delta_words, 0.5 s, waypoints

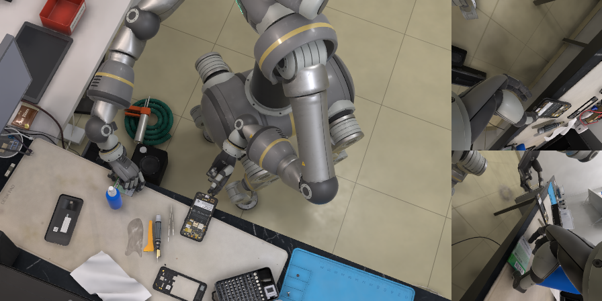R -178 1792 630, -17 91 -39, 92 1 -39, 42, tips 13 3 98, 12 77 99, 5 37 62, -8 34 56, -18 33 50. L 69 1797 625, -55 -4 -83, 2 -100 3, 29, tips 12 -19 104, 20 -60 105, 5 -60 105, -8 -34 56, -18 -33 50. Camera 1802, 5 92 38, 100 -6 0

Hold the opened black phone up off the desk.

R left 1 down 3 near 1 ccw 1 tipright 2 close 23t500512499i502488498m500500497r500500497l500500498 L left 12 near 18 close 15t500492500i500509500m500509500r500500500l499500500
